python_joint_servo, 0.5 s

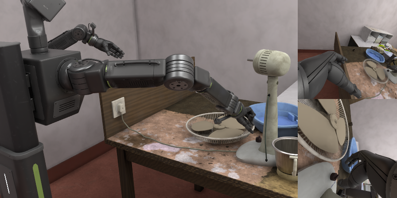R joints 102 65 -143 70 27 -5 43, 593 -570 94, 29 -51 -81, 91 41 7, 47, tips 13 9 105, 20 69 106, 5 69 105, -8 34 56, -18 33 50. L joints 77 54 -55 115 84 -61 84, 514 85 375, -9 -79 -60, -98 -2 17, 81, tips 13 10 103, 18 -89 104, 3 -89 105, -11 -90 102, -24 -88 86. Torso joints 637. Camera -593 -1039 646, 73 61 -31, 62 -78 -7
right.servo_j([1.780, 1.130, -2.500, 1.220, 0.464, -0.092, 0.755])
right.gripper.move(0.047)
right.move_thumb(0.013, 0.009, 0.105)
right.move_index(0.020, 0.069, 0.106)
right.move_middle(0.005, 0.069, 0.105)
right.move_ring(-0.008, 0.034, 0.056)
right.move_little(-0.018, 0.033, 0.050)
left.servo_j([1.339, 0.935, -0.968, 2.001, 1.465, -1.070, 1.460])
left.gripper.move(0.081)
left.move_thumb(0.013, 0.010, 0.103)
left.move_index(0.018, -0.089, 0.104)
left.move_middle(0.003, -0.089, 0.105)
left.move_ring(-0.011, -0.090, 0.102)
left.move_little(-0.024, -0.088, 0.086)
torso.move(0.637)

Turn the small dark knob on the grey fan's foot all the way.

right.servo_j([1.606, 1.099, -2.368, 1.074, 0.439, -0.017, 0.763])
right.gripper.move(0.031)
right.move_thumb(0.013, 0.017, 0.105)
right.move_index(0.020, 0.059, 0.106)
right.move_middle(0.006, 0.060, 0.105)
